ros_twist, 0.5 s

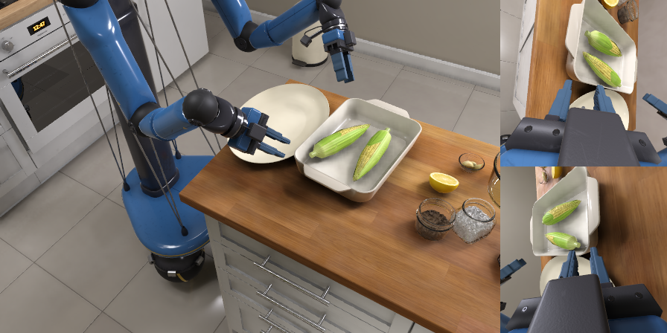R 621 -192 108, 57 49 -65, 5 -82 -58, 24. L 633 135 107, 54 -53 -65, -10 -81 57, 39. Camera 1010 -838 836, -41 55 -72, 83 55 -6

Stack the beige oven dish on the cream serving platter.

right_twist: {linear: {x: 0.136, y: -0.045, z: -0.015}, angular: {x: 0.00, y: 0.01, z: -0.11}}
right_gripper: {position: 0.064}
left_twist: {linear: {x: 0.179, y: 0.050, z: -0.015}, angular: {x: 0.00, y: 0.00, z: -0.11}}
left_gripper: {position: 0.064}
